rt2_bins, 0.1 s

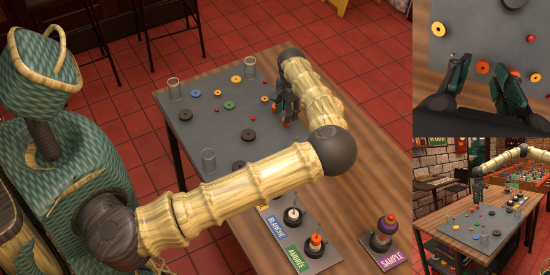R 810 -47 929, 0 0 -100, 24 97 0, 46. Base. Camera -52 -792 2124, 37 54 -76, 77 -63 -7

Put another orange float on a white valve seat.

0 128 129 127 128 128 128 150 128 128 128
